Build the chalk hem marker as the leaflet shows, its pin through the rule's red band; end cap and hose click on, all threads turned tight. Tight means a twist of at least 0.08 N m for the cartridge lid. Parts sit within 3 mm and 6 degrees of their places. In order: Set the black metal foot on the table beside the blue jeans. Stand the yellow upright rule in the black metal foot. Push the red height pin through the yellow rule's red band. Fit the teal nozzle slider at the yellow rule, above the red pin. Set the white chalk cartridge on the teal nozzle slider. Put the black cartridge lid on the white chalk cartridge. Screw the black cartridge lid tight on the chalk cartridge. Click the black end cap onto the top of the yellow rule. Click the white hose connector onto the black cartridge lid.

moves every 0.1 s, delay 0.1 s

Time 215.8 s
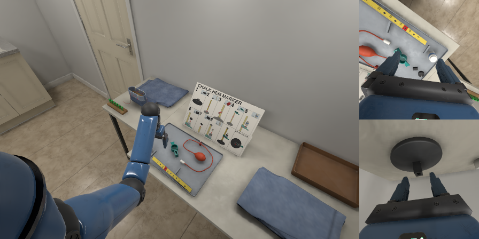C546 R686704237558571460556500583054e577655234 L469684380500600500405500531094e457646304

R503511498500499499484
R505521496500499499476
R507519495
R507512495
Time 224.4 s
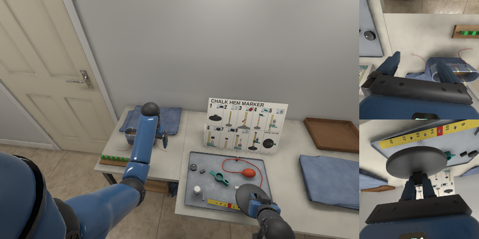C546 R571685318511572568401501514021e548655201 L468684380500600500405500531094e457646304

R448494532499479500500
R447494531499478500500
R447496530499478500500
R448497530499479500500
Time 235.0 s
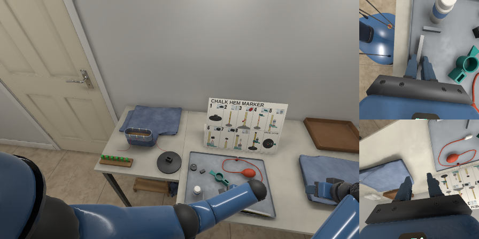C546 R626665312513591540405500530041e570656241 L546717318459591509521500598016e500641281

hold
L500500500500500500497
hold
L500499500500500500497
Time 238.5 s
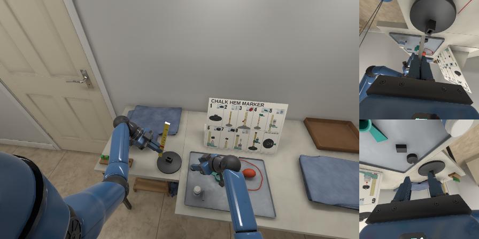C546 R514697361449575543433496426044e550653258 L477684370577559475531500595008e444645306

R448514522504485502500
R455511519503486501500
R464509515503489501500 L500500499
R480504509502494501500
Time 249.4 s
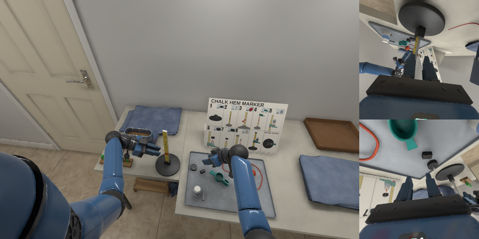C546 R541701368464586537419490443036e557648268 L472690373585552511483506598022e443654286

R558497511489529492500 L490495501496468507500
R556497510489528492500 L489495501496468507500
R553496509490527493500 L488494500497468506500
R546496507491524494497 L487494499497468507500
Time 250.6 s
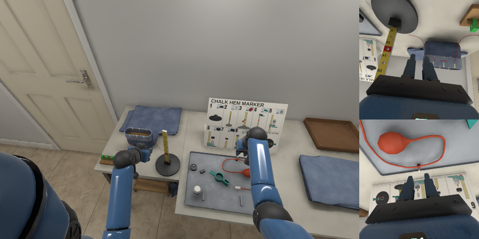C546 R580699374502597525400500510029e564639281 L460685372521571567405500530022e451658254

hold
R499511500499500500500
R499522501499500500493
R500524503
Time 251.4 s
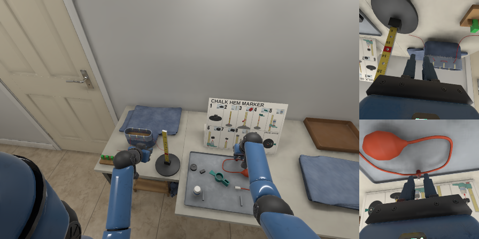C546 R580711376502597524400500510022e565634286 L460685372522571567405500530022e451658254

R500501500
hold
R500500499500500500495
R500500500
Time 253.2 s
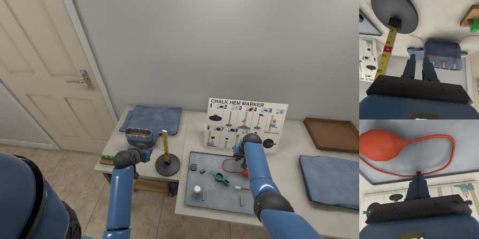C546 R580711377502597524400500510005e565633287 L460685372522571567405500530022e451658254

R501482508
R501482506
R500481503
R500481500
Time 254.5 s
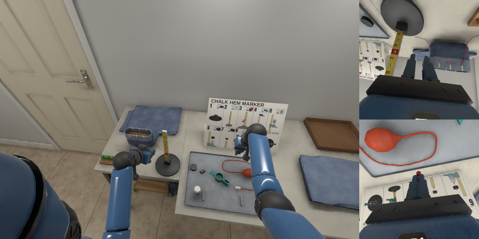C546 R574699376486597519402484513005e566633287 L467686368535570562411504546022e451658252

R457489477489503531500 L543501473504531491500
R456488476489503532500 L543496472506531490504
R457487476489504533500 L539490472509529488500
R458487476489504533500 L537487472511528487500
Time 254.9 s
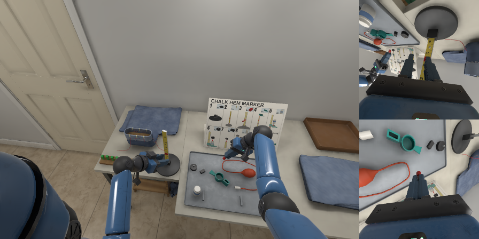C546 R555694366444583506420444523005e569634285 L486686356569558543442509581030e451658251

R458485477490503532500 L541487474512526486500
R458484477489503532500 L546491479512523487500
R460485477489504532500 L545500490508515491500
R463485479490504531500 L540507500504507496503
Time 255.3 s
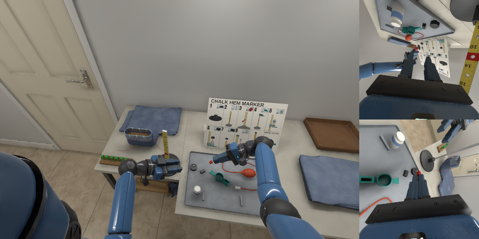C546 R536687356412547500456418538005e568638282 L504682346590537522475501597030e451658254

R469487483491503527500 L525506502
R477489487494502520500
R488494492497501511500
R496498497
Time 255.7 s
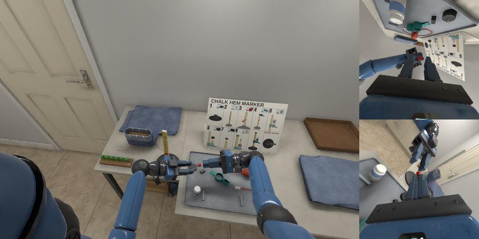C546 R524683349401513500488413549005e566640279 L513684346592535520479500598033e450659255

hold
hold
hold
hold
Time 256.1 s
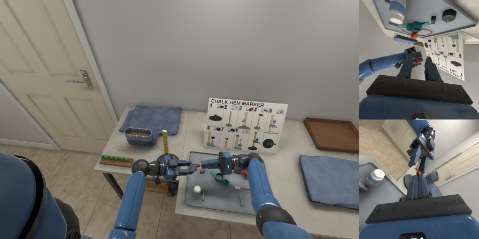C546 R524682349401512500490413549005e566640279 L513684346592535520479500598033e450659255

hold
L507499502500500499496
L515500503
L516500503500500500495
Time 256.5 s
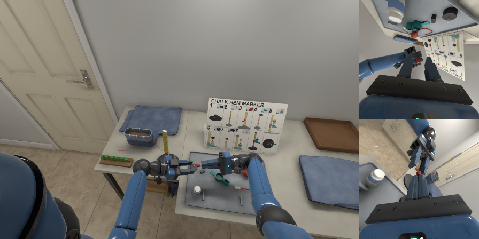C546 R524682349401512500489413549005e566640280 L516683347592534520479500598033e451659257

L513500503
L508500501500500500495
hold
hold
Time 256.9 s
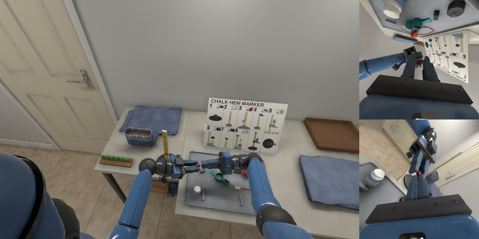C546 R524682349401512500489413549005e566640279 L520684348592534520479500598023e451659258

L499499500500500500495
hold
L500500500500500500495
L500500500
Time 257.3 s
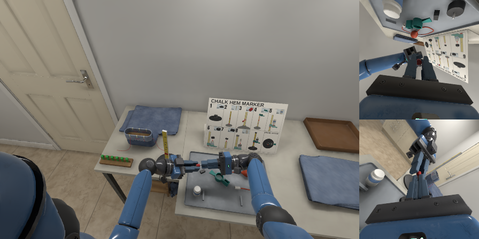C546 R524682349401512500489413549005e566640279 L520684348592534520479500598013e451659258

L500500500500500500496
hold
L500500500500500500496
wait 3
R500500499500500500514
hold
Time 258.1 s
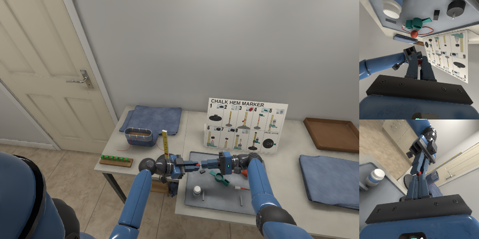C546 R524682349401512500489413549005e566640279 L520684348592534520479500598013e451659258

hold
L500499500
hold
hold
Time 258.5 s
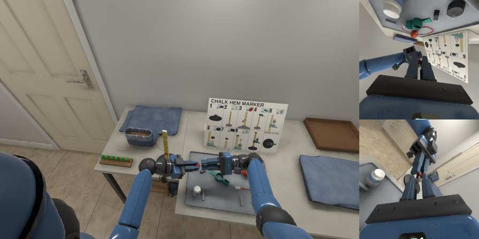C546 R524682349401512500489413549019e566640279 L520683348592534520479500598013e451659258

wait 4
R515495500501501499500 L489502495499496504500
R529489500502501498500 L479504491498492509500
R527482498505502496500 L480505489497490513500
R518477496508504494500 L484505489496489515500
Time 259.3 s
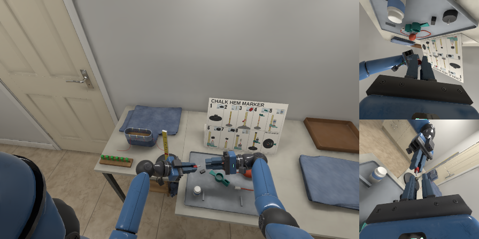C546 R532679349401515502488412547019e569642275 L514685345586543526471500596013e449658250

R513474496510505493500 L484505489496488515500
R508472498512507490500 L481506487496486516500
R502471500516509487500 L477507485495484520500
R493476502519510485500 L474507486497482522500
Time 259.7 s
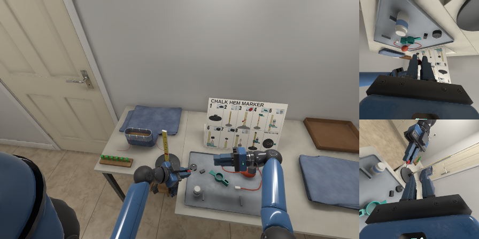C546 R537667348405528515478408533019e566650262 L506688340566565538453496588013e445656240

R476489508522511483500 L471507488501480524500
R462504514522511483500 L469506493506479524500
R455517516518509486500 L468504500512481523500
R453527516514507489500 L470503506518483521500
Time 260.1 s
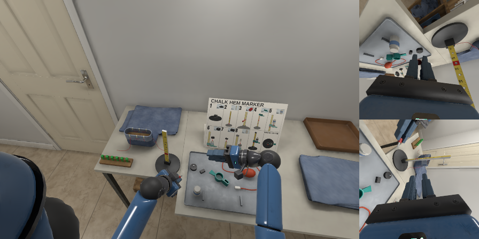C546 R525665353419542541458410509019e557655251 L493690336525579556434472569013e435654236

R453531517512506490500 L472502512523486520500
R455530516511506491500 L476500520527492518500
R462526512509505493500 L480498529529499514500
R472519508507504495500 L485498533529505511500
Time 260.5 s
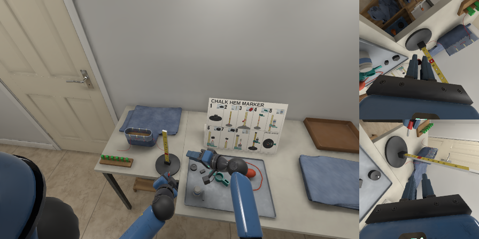C546 R505678359429544555445416498019e552656247 L482691343495555583437433540013e430653236

R486509504 L489498531525509509500
R496503501 L493499528521510507500
L497501524514507505500
L500502522508504504500
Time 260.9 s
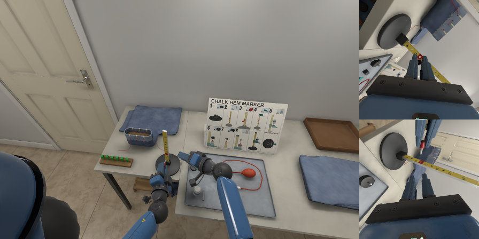C546 R500681361432544559443418495019e551656247 L478690356502522597450416520013e436654235

L500500515504502502500
hold
R500499500500500499500 L499500500
hold
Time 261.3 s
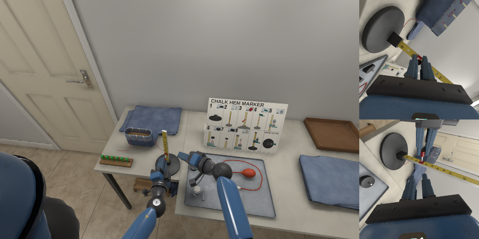C546 R500681361432544559443418495019e550656247 L478690361504517598453413517013e439655237

hold
hold
R500501500
L500500501
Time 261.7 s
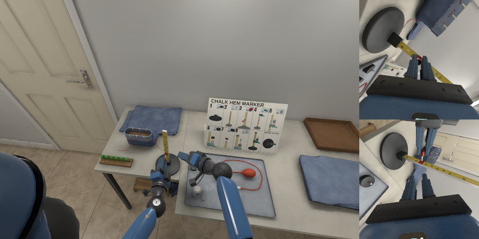C546 R500681361433545559442419495019e550656247 L478690361504517598453413517013e439655237

L500500502500499500500
L500501503500498500500
hold
L501499502
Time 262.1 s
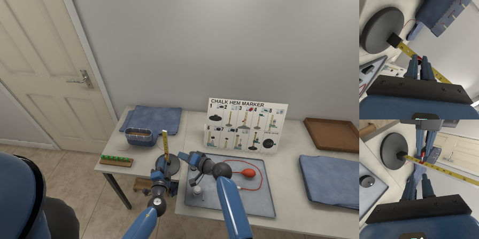C546 R500681361433545559442419495019e550656247 L478691362502517598453413516013e439655238

L501499504
L501499505
L502500504
L501500503
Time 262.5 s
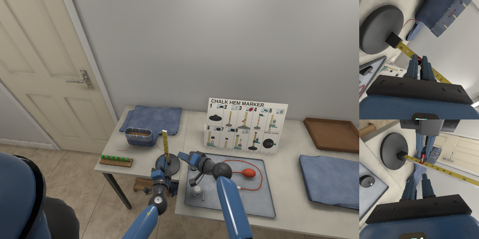C546 R500681361433545559442419495019e550656247 L479690364502517598453413516013e440656240

hold
L500500500
hold
hold
L501500503
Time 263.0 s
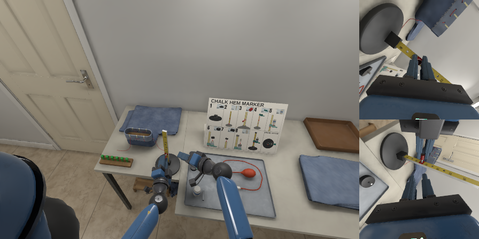C546 R500681361433545559442419495019e550656247 L479690364502517598453413516013e440656240

L502500505
L503499506
L503499507
L502500506
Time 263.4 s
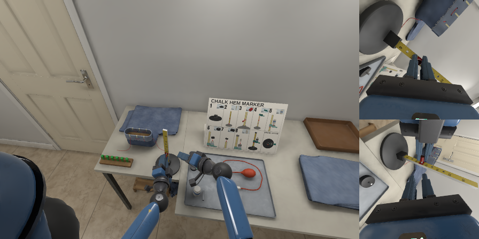C546 R500681361433545559442419495019e550656247 L480690366502517598453413516013e442657242

L501500504
hold
hold
hold
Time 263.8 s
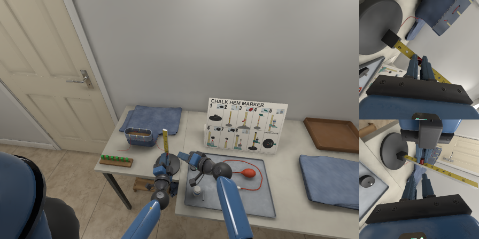C546 R500681361433545559442419495019e550656248 L480690368502517598453413516013e442657243

L500500501500500500514
hold
hold
hold
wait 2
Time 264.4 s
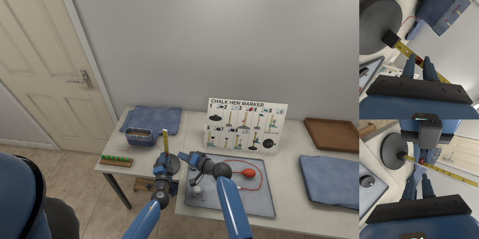C546 R500681361433545559442419495019e550656247 L480690368502517598453413516027e442657243

hold
hold
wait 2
R507503500495508500504 L500493485500501501500
R515507501490516499508 L500483472500501502497
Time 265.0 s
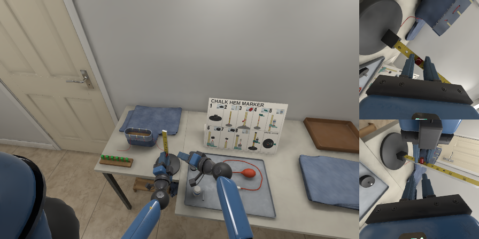C546 R500682361434545560442419497019e550656246 L480690367502517598453413516027e441656241

R519509499487522498500 L498466476499502503500
R522510498485526498513 L498450487499504504500
R525511499484528498500 L498443494500505505500
R526512499483529498505 L499441498500505506495
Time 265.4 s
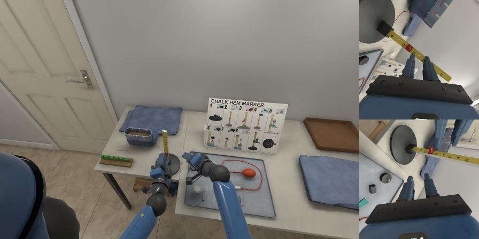C546 R510686361458560568446423534032e550657244 L480673359506519598458411520024e435653233

R526512499483529498500 L499442499499505507500
R525512498483528498505 L499444498499506507495
R524511496484527498500 L497455495498509510500
R522510495485527498505 L496469493498512514496
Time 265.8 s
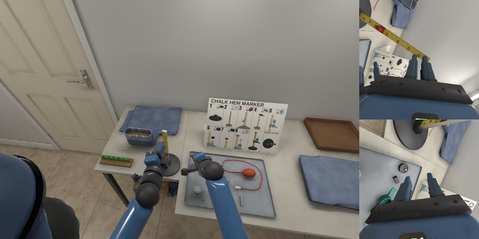C546 R521692360489578561467439572042e547655248 L479648357513522597470408525014e437653230

R523510494484527498500 L497498492498513515500
R523510494483528498505 L498529493498512514500
R523510494483528498500 L498550495499510511500
R523510494483528498505 L498558496499507508497
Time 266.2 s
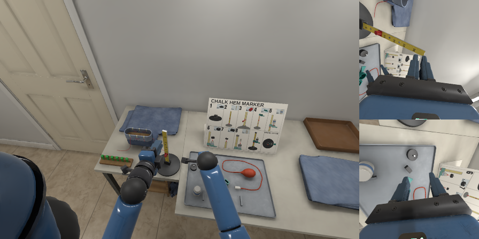C546 R531696358513591539501460592052e544651260 L478652354525529592495405531009e441651224

R522510493483528498500 L498560496499506506500
R521509492483528498505 L498560497499506506497
R521509492484528498500 L498554497499505506500
R520508493484527498503 L499546497499504505500
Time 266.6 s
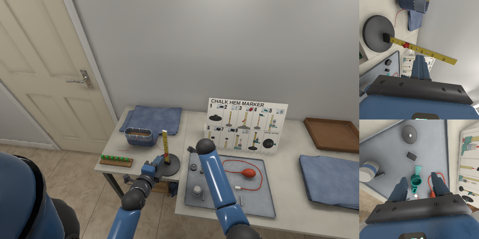C546 R541701354526596506541484590062e543643275 L477678352530533589507406532000e444651222

R517506493485524499500 L499529498499502503500
R514505494488520499500 L500510499
R508503496493512499500
R502500498
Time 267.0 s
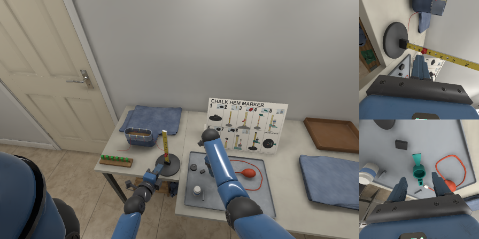C546 R548704351525594477569499572065e545634287 L476689351531535588511406533000e445651222

hold
R500500499500500500500
hold
hold
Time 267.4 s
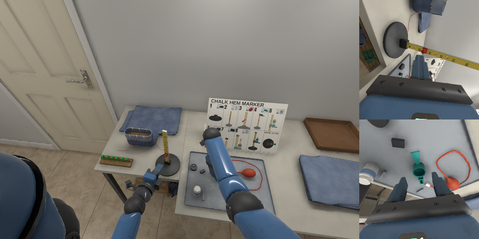C546 R548703351525594476570500571065e545633288 L477688352531535588511406533000e445651223

R502509499
R504520497500500500494
R506524495
R506522495
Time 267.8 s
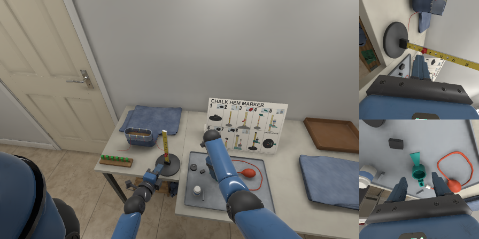C546 R549709350525594475570500571065e545633288 L477688352531535588511406533000e445651223

R505518495
R503513497501499500494
R501508498
R500503499500500500495
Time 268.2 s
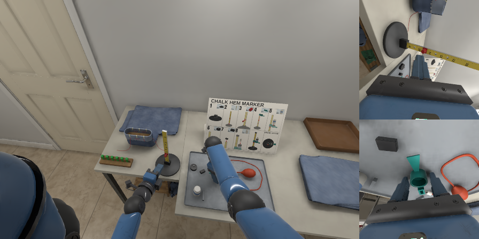C546 R551717348525594476570500572055e546633288 L476688352531535588511406533000e445651223

hold
R500499500500500501494
hold
R500500500500500500494
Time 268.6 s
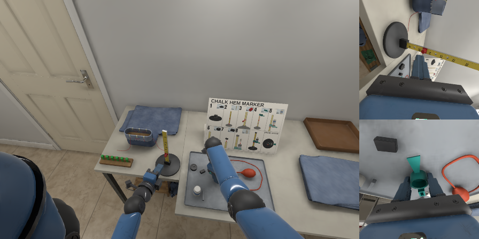C546 R551717348524594476570500572044e546633288 L477688352531535588511406533000e445651223

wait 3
R500500500500500500494
hold
hold
R500486500500499500500
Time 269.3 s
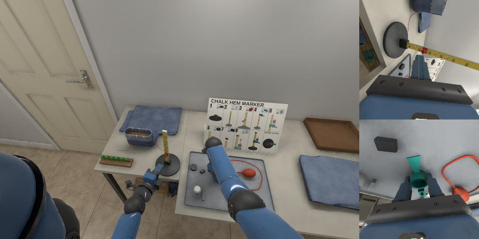C546 R551717348524594476570500572041e546633288 L477688352531535588511406533000e445651223

R498473502500497501500
R493471506500490504500
R489473511499481507500
R485475516499474509500
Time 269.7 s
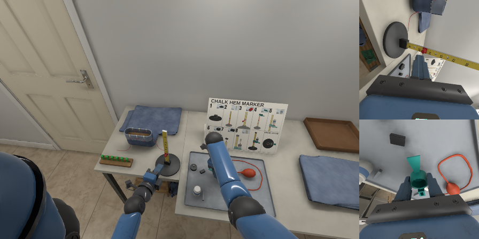C546 R549705351522595480557504582041e546636285 L477688352531535588511406533000e444651223

R481476520499470511500
R480476519499468511500
R481475518500468510500
R481475517501468509500
